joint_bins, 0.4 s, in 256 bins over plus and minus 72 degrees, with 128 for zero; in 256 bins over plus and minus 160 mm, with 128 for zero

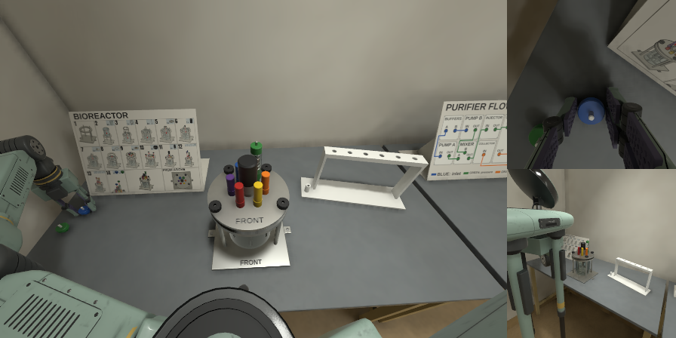R joints -61 92 92 52 87 90 -7, 782 387 806, 0 -1 -100, 27 -96 1, 36. Torso joints 618. Base. Head -21 45. Camera 232 -29 1351, 67 -25 -70, -35 -94 0

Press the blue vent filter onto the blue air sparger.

128 128 128 128 128 128 128 0 128 128 128 128 128 128
